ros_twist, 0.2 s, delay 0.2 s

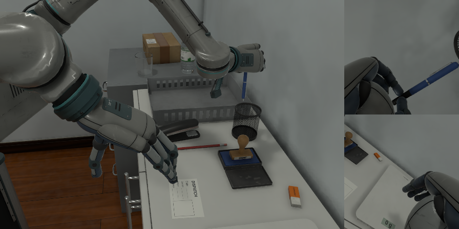R 480 -140 1060, 0 0 -100, 93 36 0, 93, tips 15 -10 122, 21 103 119, 4 105 123, -13 105 119, -28 102 98. L 617 400 1031, -16 91 -38, -98 -19 -6, 0, tips 17 -38 104, 19 -56 104, 7 -32 73, -8 -29 67, -17 -31 59. Camera 631 -464 1378, -23 82 -53, 96 27 1

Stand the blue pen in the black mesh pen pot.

right_twist: {linear: {x: 0.000, y: 0.000, z: 0.000}, angular: {x: 0.00, y: 0.00, z: 0.00}}
right_gripper: {position: 0.093}
right_thumb: {thumb_x: 0.000, thumb_y: 0.000, thumb_z: 0.000}
right_index: {index_x: 0.000, index_y: 0.000, index_z: 0.000}
right_middle: {middle_x: 0.000, middle_y: 0.000, middle_z: 0.000}
right_ring: {ring_x: 0.000, ring_y: 0.000, ring_z: 0.000}
right_little: {little_x: 0.000, little_y: 0.000, little_z: 0.000}
left_twist: {linear: {x: 0.027, y: 0.011, z: -0.025}, angular: {x: 0.13, y: 0.07, z: -0.16}}
left_gripper: {position: 0.000}
left_thumb: {thumb_x: 0.000, thumb_y: 0.000, thumb_z: 0.000}
left_index: {index_x: 0.000, index_y: 0.000, index_z: 0.000}
left_middle: {middle_x: 0.000, middle_y: 0.000, middle_z: 0.000}
left_ring: {ring_x: 0.000, ring_y: 0.000, ring_z: 0.000}
left_little: {little_x: 0.000, little_y: 0.000, little_z: 0.000}
